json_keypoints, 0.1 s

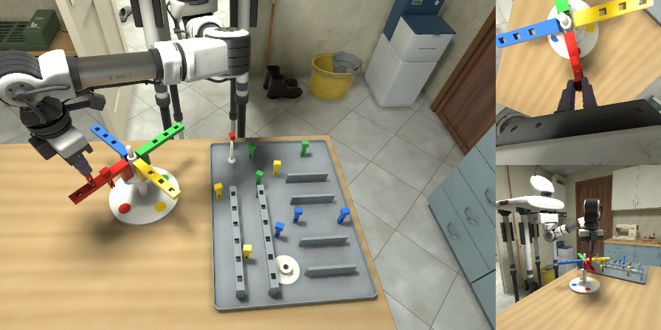R 719 -234 234, -5 5 -100, 71 70 0, 14. Base. Camera 1158 36 761, -62 11 -78, 10 99 5
{"arm": {"points": [725.5, -240.3, 353.3, 707.4, -246.1, 233.6, 731.5, -222.4, 233.6]}, "base": [0.0, 0.0, 0.000]}

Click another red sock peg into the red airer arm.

{"arm": {"points": [724.8, -240.3, 348.7, 711.9, -241.5, 228.9, 726.2, -227.5, 228.9]}, "base": [0.0, 0.1, 0.000]}
